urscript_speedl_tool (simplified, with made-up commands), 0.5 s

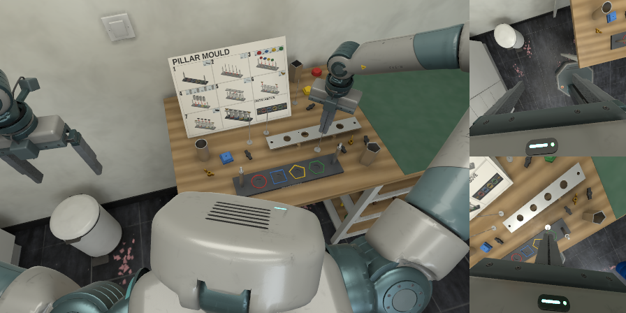R 246 729 583, 0 100 0, 87 0 -49, 2. L -419 568 346, 0 100 0, 99 0 14, 128. Base. Camera 897, -4 83 55, 100 5 0

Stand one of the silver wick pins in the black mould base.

right: speedl(in_tool([-0.052, 0.026, 0.035, 0.00, 0.01, 0.02]), a=5)
right: rq_move(255)
left: speedl(in_tool([0.001, 0.000, 0.000, 0.00, 0.00, 0.00]), a=5)
left: rq_move(0)
set_base([0.000, 0.000, 0.000])
